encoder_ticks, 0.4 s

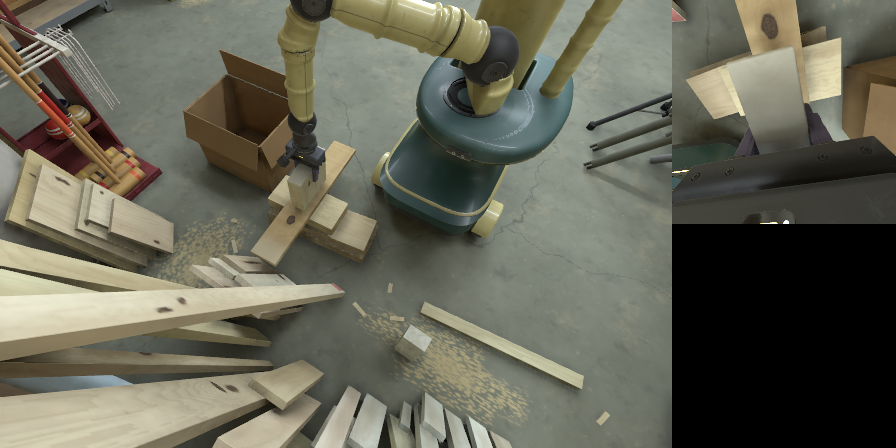R joints 59 66 1 112 -29 2 -32, 281 -357 251, 0 0 -100, 5 -100 1, 48. Torso joints 248. Camera 812 80 1112, -43 -26 -87, -53 85 0
2722,2794,2061,3326,1712,2070,1681,48,248

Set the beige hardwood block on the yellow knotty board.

2723,2802,2060,3319,1714,2069,1683,38,248
